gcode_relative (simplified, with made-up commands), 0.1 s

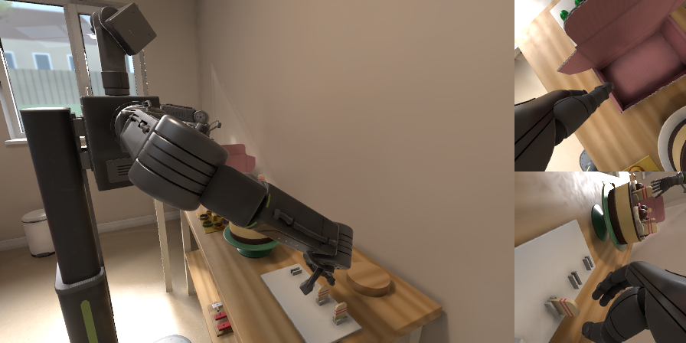R 373 -493 83, 49 -8 -87, 18 98 0, 28, tips 12 19 105, 20 59 105, 5 60 105, -8 34 56, -18 33 50. L 454 305 211, -6 -71 -71, -7 -70 71, 11, tips 58 -74 73, 25 -94 100, 5 -101 106, -16 -95 100, -35 -81 87. Base. Camera -48 -823 486, 55 79 -27, 82 -57 0

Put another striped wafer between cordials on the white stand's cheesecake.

T1 G91 G1 X0.2 Y0.0 Z-3.1 A0.0 B0.0 C0.0 S20.9
T1 M100 (thumb) -0.1 5.6 0.0
T1 M100 (index) 0.0 -4.1 0.0
T1 M100 (middle) 0.0 -4.1 0.0
T2 G91 G1 X0.0 Y0.0 Z0.0 A0.0 B0.0 C0.0 S10.8
